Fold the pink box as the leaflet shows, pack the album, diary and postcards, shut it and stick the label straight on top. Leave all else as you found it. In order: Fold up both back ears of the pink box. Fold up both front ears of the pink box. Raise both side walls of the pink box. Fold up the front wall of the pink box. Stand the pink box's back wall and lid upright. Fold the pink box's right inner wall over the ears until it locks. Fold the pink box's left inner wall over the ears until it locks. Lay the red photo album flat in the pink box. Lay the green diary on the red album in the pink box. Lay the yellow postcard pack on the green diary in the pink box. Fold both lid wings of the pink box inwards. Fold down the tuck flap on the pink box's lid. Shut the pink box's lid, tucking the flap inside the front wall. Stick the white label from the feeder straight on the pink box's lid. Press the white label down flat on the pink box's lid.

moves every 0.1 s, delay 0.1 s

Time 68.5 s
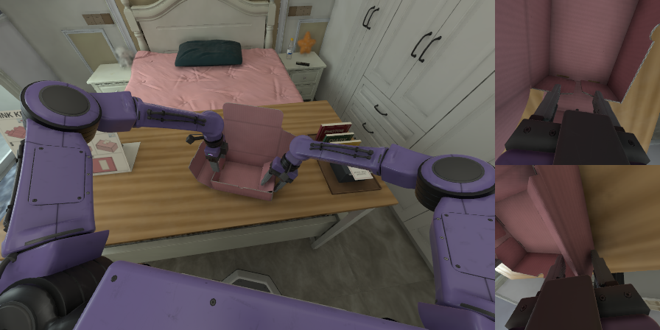C553 R522655342462590482590532469044e588566295 L470646365500600501477501403063e420546316 E510553

R504515499486493484490
R505515499487493484491
R510513498490493485500
R514508497493494485489
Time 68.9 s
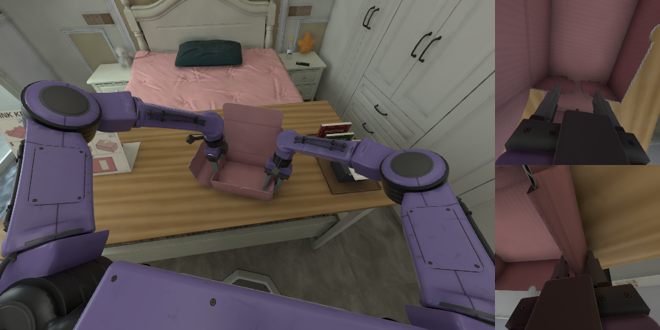C553 R524659341480592465596510473030e574570299 L470646365500600501477501403063e420546316 E510553

R514505497496494487500
R512502498497495490500
R509501499498497493500
hold
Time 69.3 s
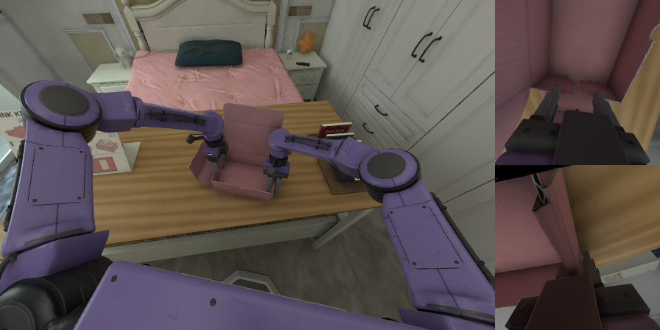C553 R527660340494591460598497479023e570570299 L470646365500600501477501403063e420546316 E510553

hold
hold
hold
hold
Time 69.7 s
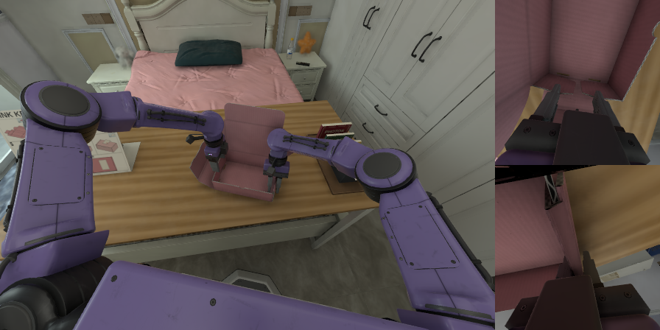C553 R527660340496591459598495479023e569570300 L470646365500600501477501403063e420546316 E510553

hold
hold
hold
R504501501500500500489
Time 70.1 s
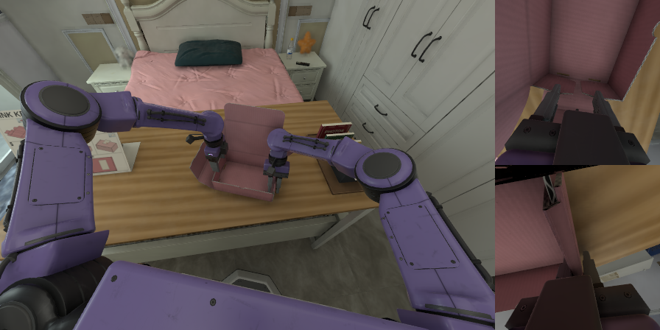C553 R527660340497591459598495480022e569570300 L470646365500600501477501403063e420546316 E510553

R504500500
R504500500e505502500
R504502500499499499493
R504507500
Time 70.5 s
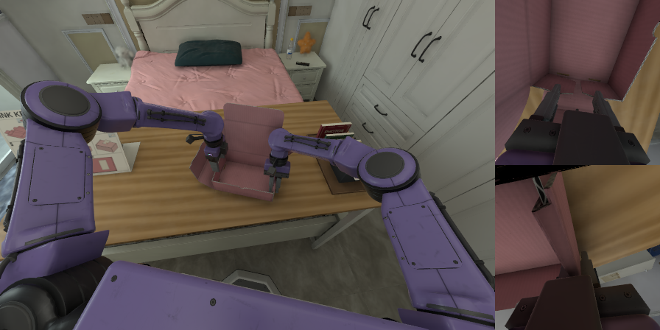C553 R528660340495592460598496479015e571571299 L470647365500600501477501403063e420546316 E510553

R504513499
R504517498499499498500
R504520497
R504523496
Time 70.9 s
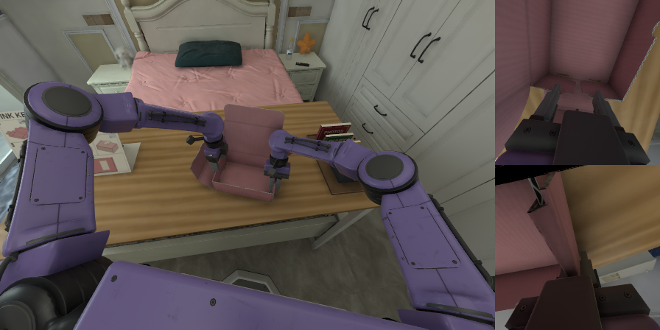C553 R528661340494592461598497478015e570572300 L470647366500600501477501403063e420547317 E510553

R503523495
R503521494
hold
hold
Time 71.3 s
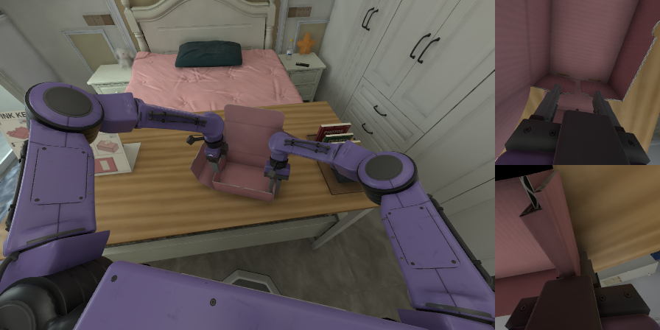C553 R528663341495593463598497479015e571572300 L470647366500600501476501403063e420547317 E510553

R503517493495499498510
R503517493495499498505
R501516493
hold
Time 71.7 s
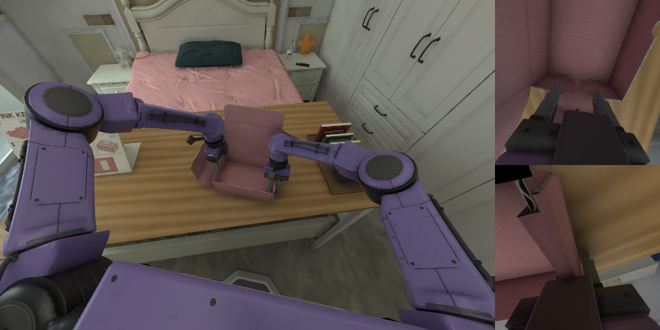C553 R528664341496594465598496478019e571572300 L470647366500600501477501403063e420547317 E510553

hold
hold
R498511494 L498496500498493499500
R496507495 L497485498498485498500
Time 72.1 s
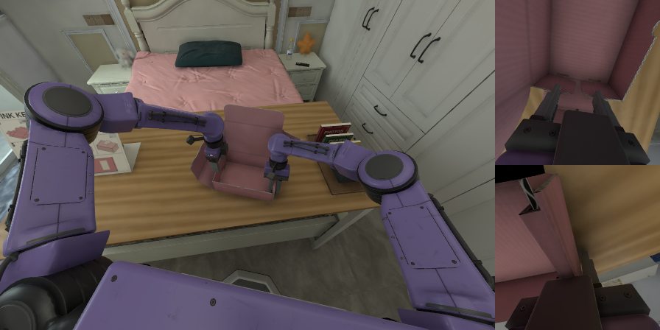C553 R528664341497594466598495478019e570572300 L470647366500600501478501403063e420546317 E510553

R496506495 L496473497498479497500
L496467497498477496496
L493469497498477496500
R498508496493499500481 L490474497497477496500
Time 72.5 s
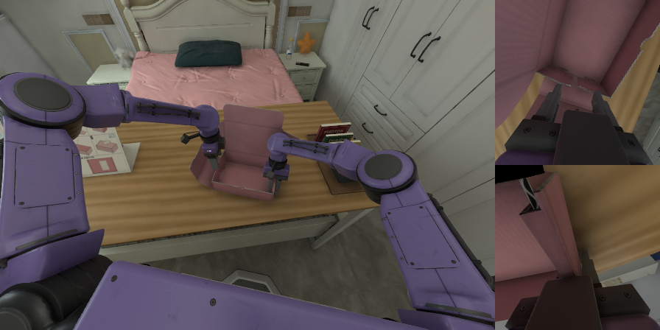C553 R527663341496593464597495478019e570572300 L469637364504600500502499400060e416540313 E510553

R498508496494498500500 L486480497496477496500
L483484498495478495500e481494488
L481487498494478495500e479496488
L481487498495478495500e479497487
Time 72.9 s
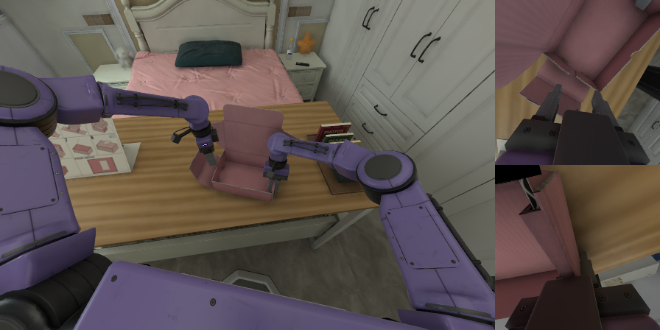C553 R527664341495593464598497478014e570572300 L464631362510599497528494404060e410536308 E510553

L481487498495478495500
L481487499495478495500
L481487499494477495500
L481487499494477495500
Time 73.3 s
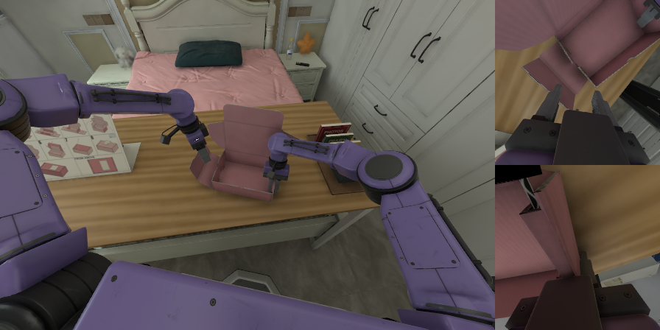C553 R527664341495593464598497478014e570572300 L458626361517598495551487415060e404535303 E510553

L481489499494477496500
L479491500495478496520
L476499501494478496500
L472507503493478496500
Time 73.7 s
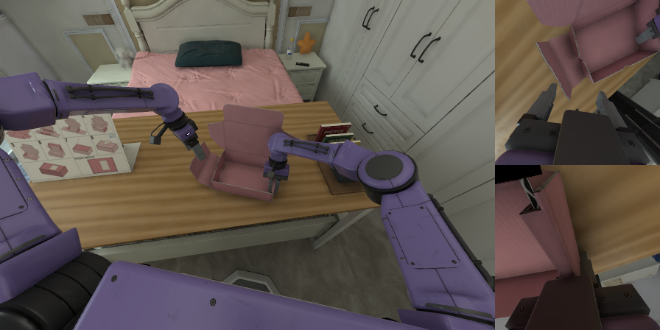C553 R527664341494593465598498478014e570572300 L450622360524597495572478434080e399533298 E510553

L468515505492478496500
L466518506492479496500e485514496
L465520507492479497500e485516497
L465521506492479496500
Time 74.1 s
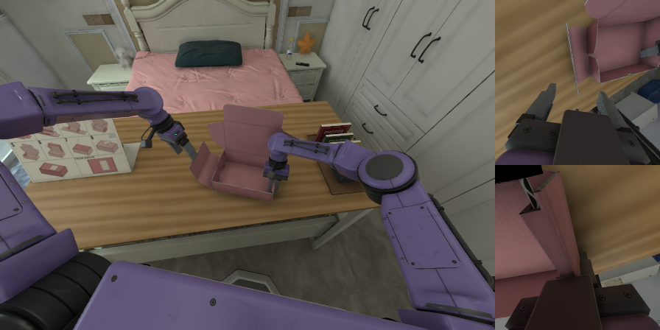C553 R527664341494593465598498478014e570572300 L439628361530595493585470456080e394537297 E510553

R501508495 L466524506491479496500
L469529506492480495500
L479541505493485492500
L489551503494492489500
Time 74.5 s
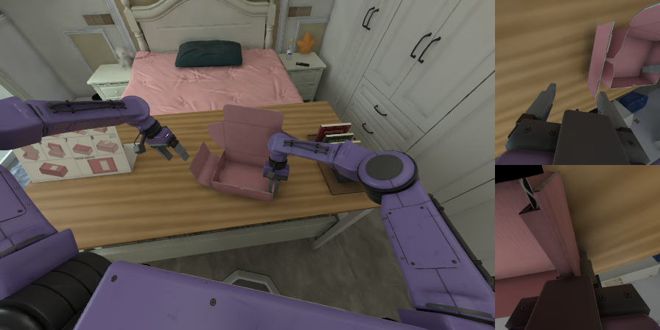C553 R527664341494593465598498478014e570572300 L430638362538592491589461477080e390544297 E510553

L496543502
L499525502499499495500
hold
hold
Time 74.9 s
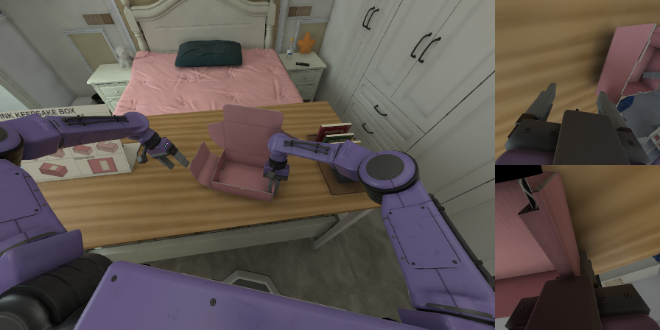C553 R527664341494593465598498478014e571572299 L430646362544589490587455479080e390551300 E510553

L500502502500500500500
hold
hold
hold
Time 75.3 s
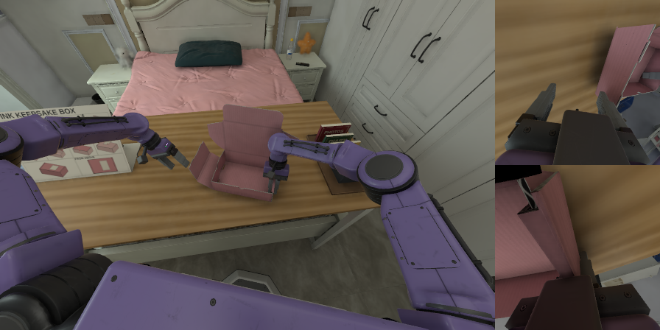C553 R527664341494593465598498478014e570572300 L429646362544589490587455479080e390551300 E510553

hold
hold
L500502503
L500502504
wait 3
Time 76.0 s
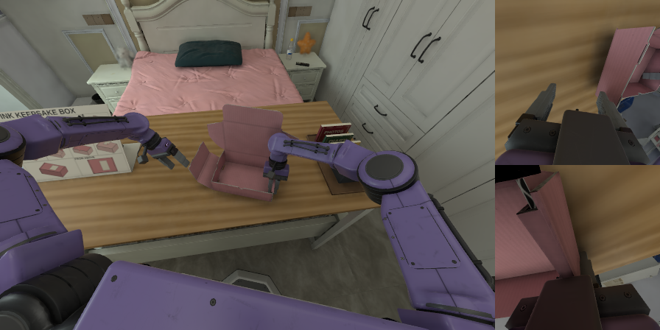C553 R527664341494593465598498478014e570572299 L429646363544589490587455479080e390551300 E510553

L512502499
L523502496499500499500
L535499494498500496500
L540495493498500491496
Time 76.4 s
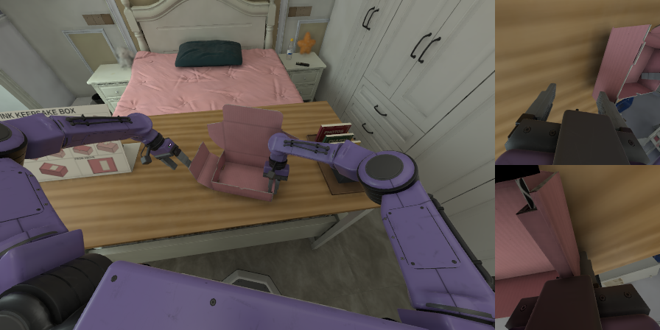C553 R527664341494593465598498478014e570572299 L437646361546588489586453480080e391551301 E510553

L542490492497500487500
L543488491496500483497
L543491491495500482500
L544497491495500482500
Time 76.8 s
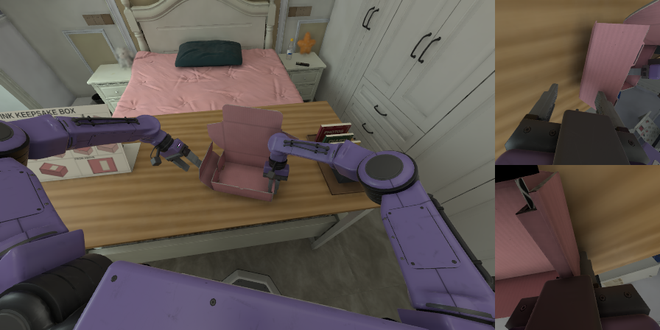C553 R527664341494593465598498479014e571572300 L449643358559580486578440482073e391552301 E510553

L544501492496500482500e500521506
L544504492496500483500e502521507
L541509493497500487500e505520509
L538515493498500493505
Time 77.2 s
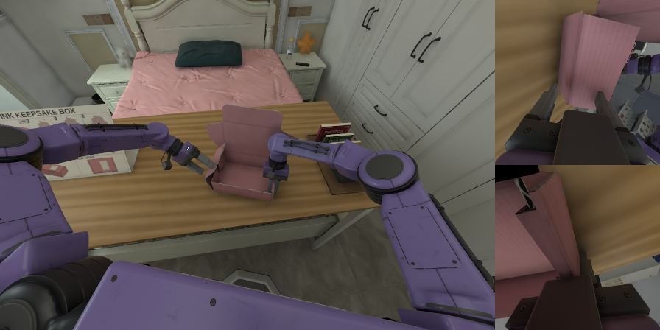C553 R527664341494594465598498478014e571572300 L465644354573566483564425485073e392559304 E510553

L530520496497500503500
L522522498496500511495
L513519501495501517500
L506516502494501521493
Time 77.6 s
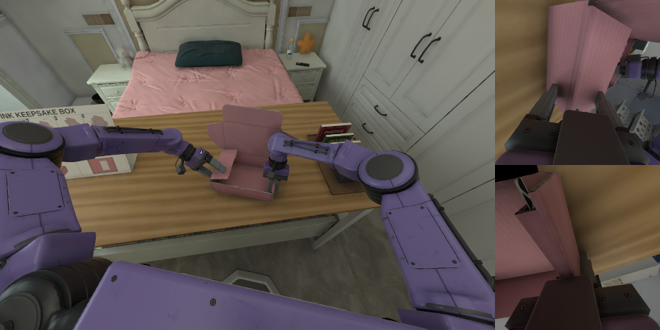C553 R527664341494594465598498478014e571572300 L472649353567571480570430487072e399558310 E510553

L503513502494502522500
L503512502494503522490
L501512502494503522490
L502512502494504521493
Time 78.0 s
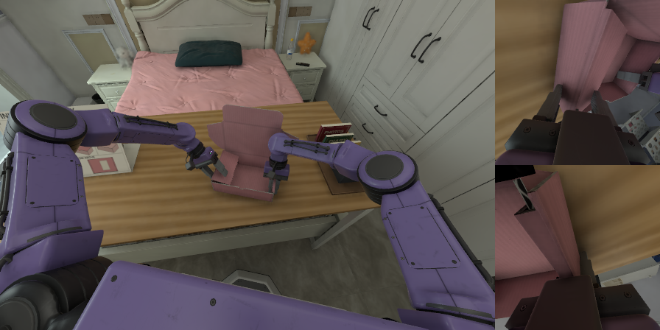C553 R527664341494593465598498479014e571572300 L472652354547584474586449489056e412551315 E510553

L501514502494505521500
L501515501494506521492
L499515501494506521500
L500516500494506521490
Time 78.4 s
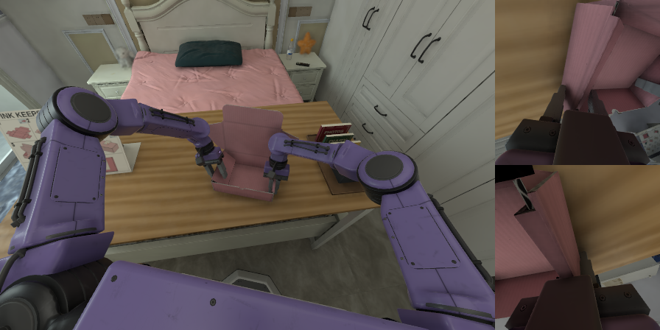C553 R527664341494593465598498479014e571572300 L471656354523591466595471487044e427550319 E510553

L497517500494507520493
L497518500494508519490
L491514502496507518490
L489510502499507515490
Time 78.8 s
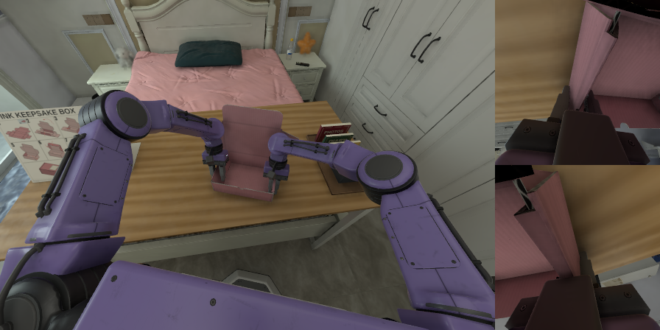C553 R527664341494593465598498479014e570572300 L469659354499592460598493480029e441553322 E510553

L488507503501506512490
L488503503502505509500
L491502502501503506490
L493502502
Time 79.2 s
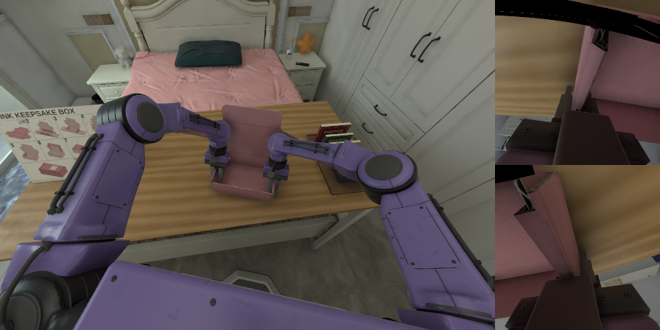C553 R527664341494593465598498479014e570572299 L467661354488592462597503476017e445553321 E510553

L496501501500501503505
L496501501
hold
hold
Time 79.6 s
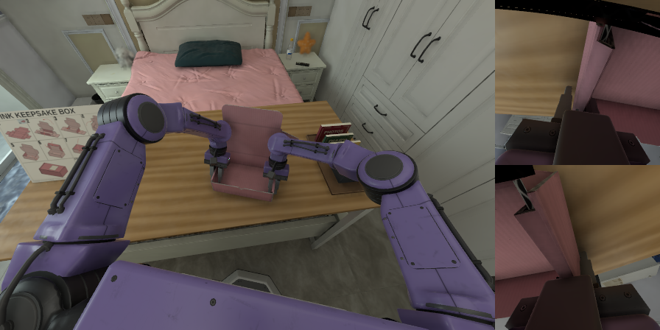C553 R526664341494593465598498479014e570572300 L466661354486592462597504475023e445553321 E510553

R500501502500500500500 L500501502500500500500
hold
hold
hold
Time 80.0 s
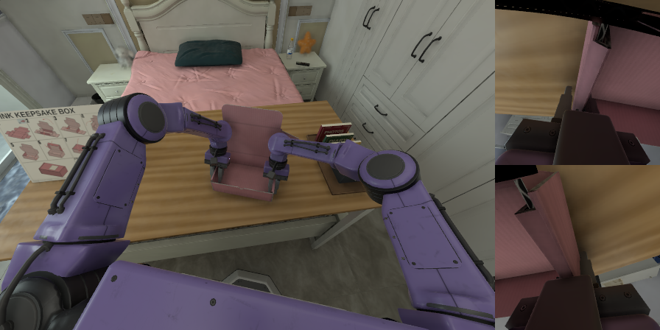C553 R526664341494594465598499479013e571571299 L467661354486592462597504475023e446553320 E510553

L499500500500500500500
hold
L497500499499500501500
L496500498
hold
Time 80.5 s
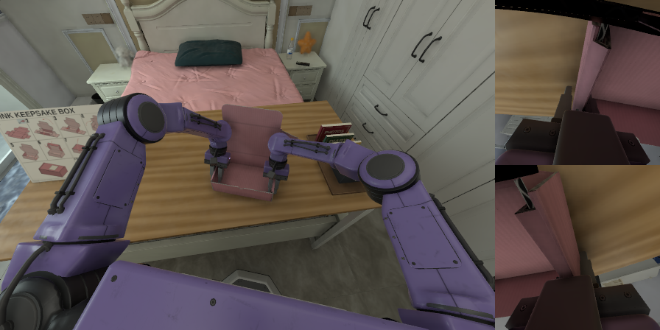C553 R526664341494594465598499479013e571571299 L466661354486591462597504475023e446553320 E510553

R501501499 L497500498500500501500
hold
hold
hold
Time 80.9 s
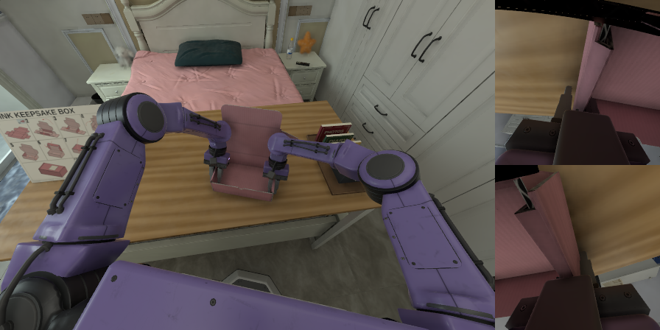C553 R526664340494594465598499480013e571571299 L466661353486591462597505475023e445553320 E510553

L498499501500500501488
L497499501
hold
L497501500
